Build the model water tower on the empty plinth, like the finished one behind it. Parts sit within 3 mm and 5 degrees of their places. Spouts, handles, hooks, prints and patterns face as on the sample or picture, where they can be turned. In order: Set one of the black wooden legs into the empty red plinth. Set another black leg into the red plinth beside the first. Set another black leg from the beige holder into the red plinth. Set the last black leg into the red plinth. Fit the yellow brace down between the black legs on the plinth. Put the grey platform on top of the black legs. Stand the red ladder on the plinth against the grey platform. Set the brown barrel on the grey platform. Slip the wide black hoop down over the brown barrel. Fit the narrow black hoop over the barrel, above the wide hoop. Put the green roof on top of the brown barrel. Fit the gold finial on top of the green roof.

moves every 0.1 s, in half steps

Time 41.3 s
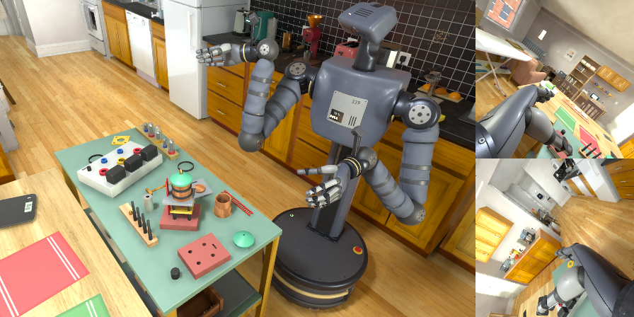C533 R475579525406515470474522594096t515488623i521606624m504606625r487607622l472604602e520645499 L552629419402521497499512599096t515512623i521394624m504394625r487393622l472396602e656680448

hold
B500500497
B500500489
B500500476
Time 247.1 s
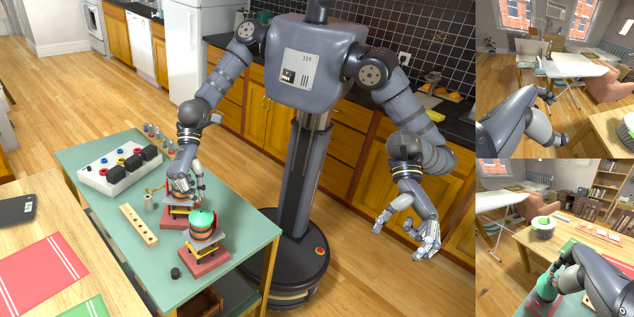C533 R481636408541587472444500417000t515537624i516558625m507545563r490543556l478542551e471628516 L587619362444568453435500576069t515495625i523411625m506411626r490460566l479461560e656624445

R502522498t502510497
R500510500
hold
hold
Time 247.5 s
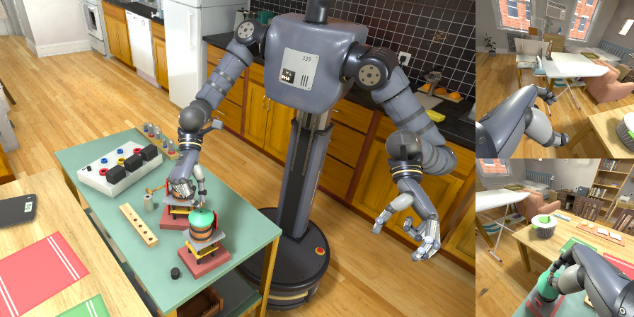C533 R482639408541587472444500417000t515537624i516558625m507545563r490543556l478542551e472629516 L587619362444568453435500576069t515495625i523411625m506411626r490460566l479461560e656624445

hold
R500506502502500500500
R500510502504500498500
R500512502
R500508500
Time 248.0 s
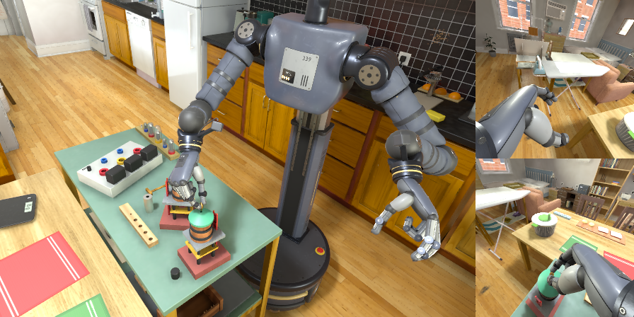C533 R482641408542587474444502417000t515537624i516558625m507545563r490543556l478542551e472630516 L587619362444568453435500576069t515495625i523411625m506411626r490460566l479461560e656624445

R500508500
R500508500
R500508502
R500508502
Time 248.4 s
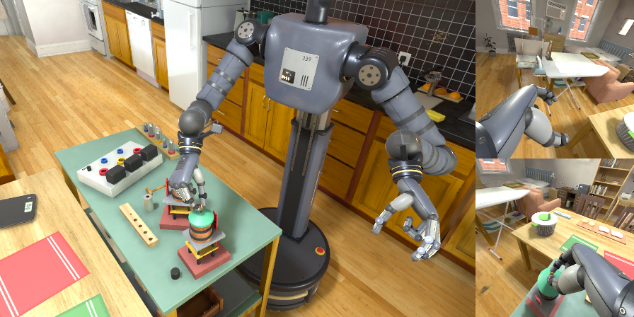C533 R482642408542587474444502417000t516537624i516558625m507545563r490543556l478542551e472630517 L587619362444568453435500576069t515495625i523411625m506411626r490460566l479461560e656624445

hold
R500504500
hold
hold
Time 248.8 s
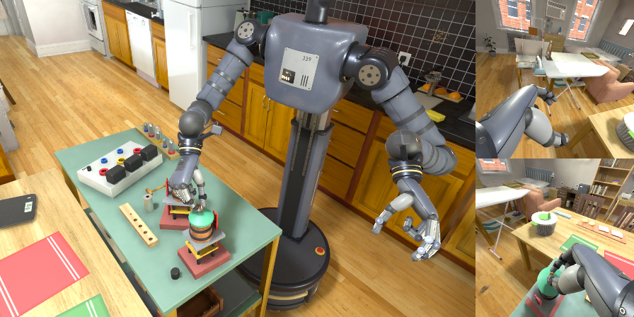C533 R482643408542587474444502417000t516537624i516558625m507545563r490543556l478542551e472630517 L587619362444568453435500576069t515495625i523411625m506411626r490460566l479461560e656624445

R500500500
hold
hold
R500504500
R500506500
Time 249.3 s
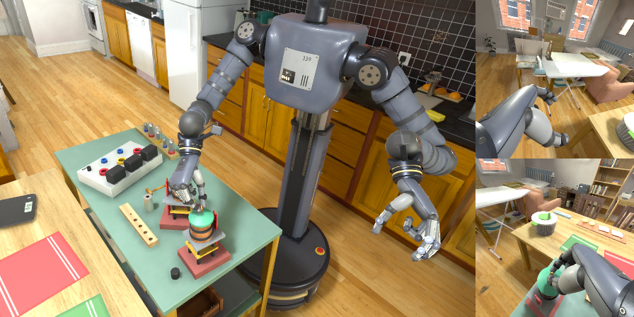C533 R482644408542587474444502417000t516537624i516558625m507545563r490543556l478542551e472630517 L587619362444568453435500576069t515495625i523411625m506411626r490460566l479461560e656624445

R500506500
hold
hold
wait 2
Rt501505498i500495498
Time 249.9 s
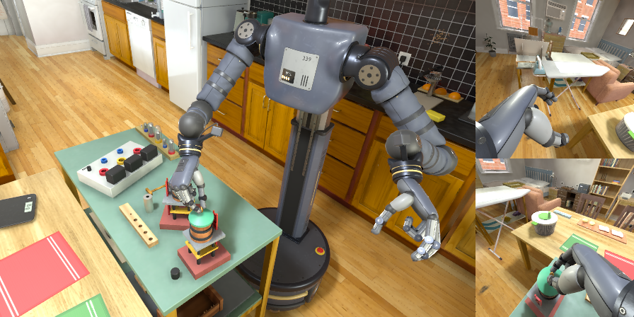C533 R482644408542587474444502417000t516537624i516558625m507545563r490543556l478542551e472631517 L587619362444568453435500576069t515495625i523411625m506411626r490460566l479461560e656624445

Rt501500500i500499500
Rt500498500i500502500
Rt500497500i500503500
Rt500497500i500504500
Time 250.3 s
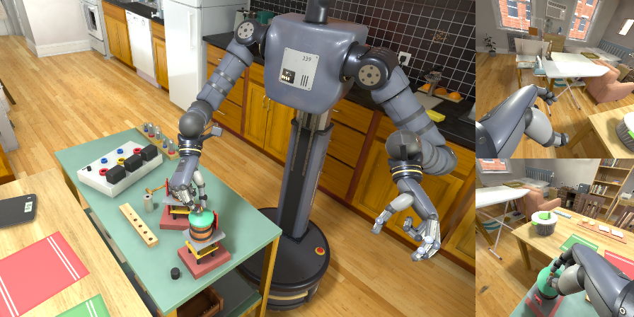C533 R482644408542587474444502417002t516535624i516560625m507545563r490543556l478542551e472631517 L587619362444568453435500576069t515495625i523411625m506411626r490460566l479461560e656624445

Rt500493500i500507500m500500502r500499502l500499501
Ri499505500m500497504r500497503l500500503
Rm500498508r500499505l500499503
Rt499498500i499501500m500499507r500499503l501498506
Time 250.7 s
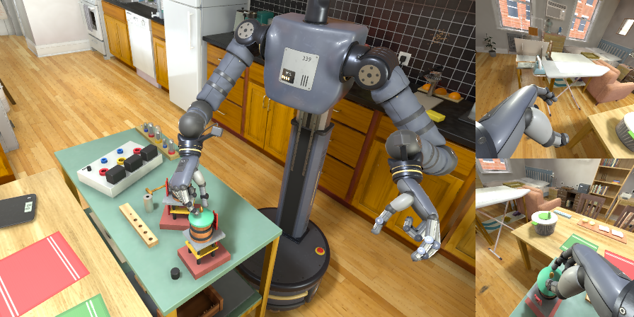C533 R482644408542587474444502417011t516528624i515566625m507542567r490541559l478541554e472631517 L587619362444568453435500576069t515495625i523411625m506411626r490460566l479461560e656624445

Rm500500502r500500502l501499503
Rm500500502r500500502l500500503
Rt500499500m500500502r500500502l500500502
Rr500500502
Rm499501502r500500502
Rr500500502l501500501
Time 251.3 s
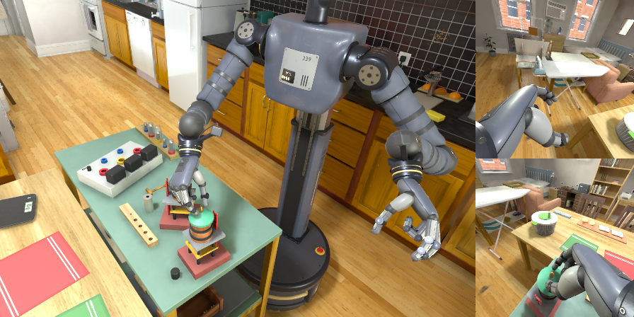C533 R482644408542587474444502417013t515527624i515566625m506543573r490541564l478540559e472631517 L587619362444568453435500576069t515495625i523411625m506411626r490460566l479461560e656624445

R500496500t500491500i500509500r500500502
R502490500500504502500t500483500i500517500m500501501
R508486496502514508500t500476500i500524500r500499501l500499500e496492492
R517488491503524514500t500478500i500522500e495486484
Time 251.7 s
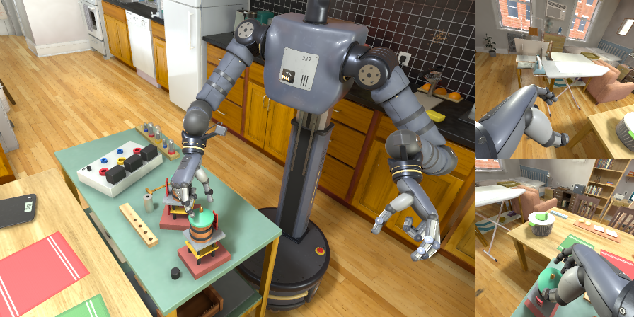C533 R483642408536589472438500421043t515507625i515587626m506544574r490540566l479539559e472630516 L587619362444568453435500576069t515495625i523411625m506411626r490460566l479461560e656624445

R523496485503534518500e514494473
R527504484503542520500t500493500e538504462
R527514484503542522500
R523522485503536520500
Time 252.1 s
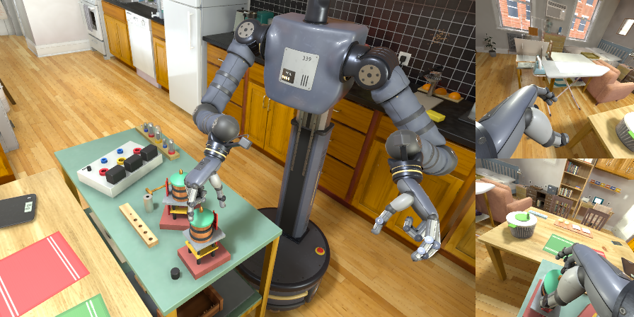C533 R487644404514593466419491442059t515497625i515597625m506544574r490540566l478539559e478630510 L587619362444568453435500576069t515495625i523411625m506411626r490460566l479461560e656624445

R517528491501526514500
R508528496
R502528500500504502500
R498524500
